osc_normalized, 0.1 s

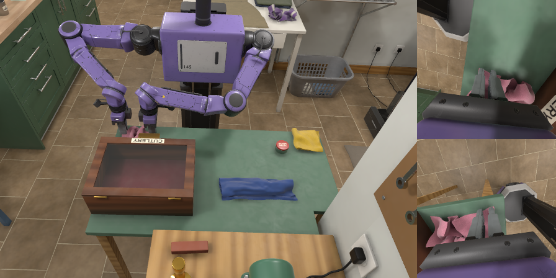R 312 -328 14, 0 0 -100, -100 -1 0, 13. L 322 -202 14, 0 -1 -100, 100 7 0, 13. Base. Camera 1200 9 931, -68 2 -73, -1 100 4

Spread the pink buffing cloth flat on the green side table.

[0.002, 0.000, -0.006, -0.007, -0.010, -0.001, 0.81, 0.002, 0.004, 0.000, -0.006, 0.000, -0.001, 0.81, 0.000, 0.000, 0.000]
